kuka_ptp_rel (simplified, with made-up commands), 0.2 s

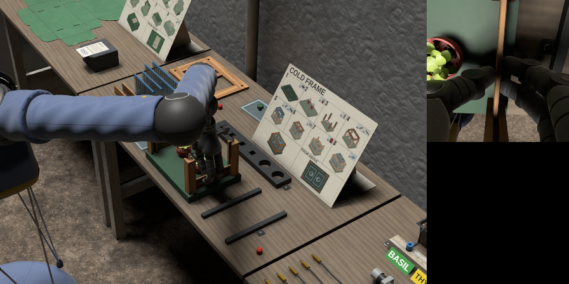R joints 122 58 -132 123 -70 5 -121, 619 -396 848, 1 -2 -100, 1 -100 2, 3, tips 0 -13 177, 15 12 178, -15 12 178. Torso joints 596. Base. Camera -245 -1785 2237, 43 67 -61, 84 -54 -1

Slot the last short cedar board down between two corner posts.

GRIP(7.3)
SET_thumb({thumb_x 0.0, thumb_y -2.6, thumb_z 0.3})
SET_index({index_x 0.0, index_y 3.5, index_z 0.2})
SET_middle({middle_x 0.0, middle_y 3.5, middle_z 0.1})
